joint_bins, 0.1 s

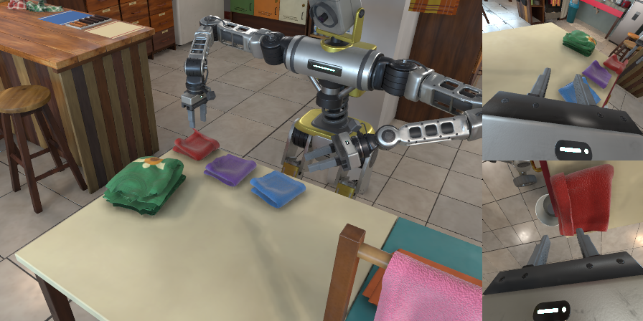R joints 64 97 -73 128 -93 81 -60, 290 -390 927, 0 0 -100, 100 2 0, 52. L joints 91 78 -109 135 -142 10 42, 414 126 1023, 58 -74 -35, -79 -62 0, 46. Torso joints 414. Base. Camera 1286 509 1659, -68 -48 -56, -58 81 1

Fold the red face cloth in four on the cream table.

126 125 127 126 125 126 129 120 128 128 128 128 128 128 128 106 128 128 128 128
